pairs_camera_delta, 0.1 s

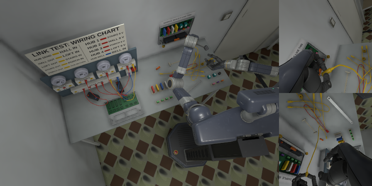R 487 -252 1242, -72 -64 27, -15 52 84, 15, tips 15 25 124, 15 68 125, 7 43 75, -10 40 66, -21 39 60. L 385 -345 1281, 4 27 96, -45 86 -23, 0, tips 18 -35 106, 19 -55 108, 7 -45 62, -10 -43 56, -22 -42 51. Base. Camera 1474, -3 -36 -93

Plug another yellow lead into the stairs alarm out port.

R: position x=+1 y=+0 z=+0 rotation rx=+0.0 ry=-0.1 rz=+0.0 grip=+1 thumb thumb_x=+0 thumb_y=+0 thumb_z=+0 index index_x=+0 index_y=+0 index_z=+0 middle middle_x=+0 middle_y=+0 middle_z=+0 ring ring_x=+0 ring_y=+0 ring_z=+0 little little_x=+1 little_y=+0 little_z=+0 | L: position x=+32 y=+0 z=+27 rotation rx=-8.0 ry=+2.3 rz=+13.3 grip=-1 thumb thumb_x=+2 thumb_y=-10 thumb_z=-4 index index_x=+3 index_y=+13 index_z=-10 middle middle_x=+0 middle_y=+0 middle_z=+0 ring ring_x=+0 ring_y=+1 ring_z=+0 little little_x=+1 little_y=+1 little_z=+1
